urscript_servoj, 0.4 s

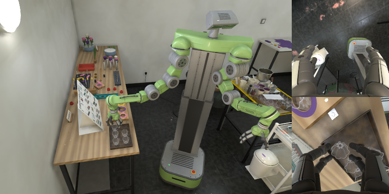R joints 51 15 34 47 40 -118 -98, 398 -586 55, 0 0 -100, 5 100 0, 45, tips 18 -30 146, 18 31 147, -18 31 147, -18 -30 147. L joints 36 -41 91 64 62 -150 116, 353 394 188, 0 0 -100, 0 -100 0, 126, tips 18 74 147, 18 -74 147, -18 -74 147, -18 74 147. Torso joints 823. Base. Camera 1355 -56 1122, -78 -23 -58, -31 95 4
servoj([0.8881, 0.2589, 0.5916, 0.8196, 0.6925, -2.0515, -1.7161]) # right
rq_move(164) # right
set_thumb([0.018, -0.030, 0.146]) # right
set_index([0.018, 0.031, 0.147]) # right
set_middle([-0.018, 0.031, 0.147]) # right
set_ring([-0.018, -0.030, 0.147]) # right
servoj([0.6297, -0.7155, 1.5818, 1.1148, 1.0768, -2.6161, 2.0179]) # left
rq_move(0) # left
set_thumb([0.018, 0.074, 0.147]) # left
set_index([0.018, -0.074, 0.147]) # left
set_middle([-0.018, -0.074, 0.147]) # left
set_ring([-0.018, 0.074, 0.147]) # left
set_torso([0.823])
set_base([0.000, 0.000, 0.0000])

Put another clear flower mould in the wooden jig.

servoj([0.8880, 0.2630, 0.5762, 0.8172, 0.6798, -2.0280, -1.7290]) # right
set_thumb([0.018, -0.031, 0.146]) # right
set_middle([-0.018, 0.032, 0.147]) # right
set_ring([-0.018, -0.031, 0.147]) # right
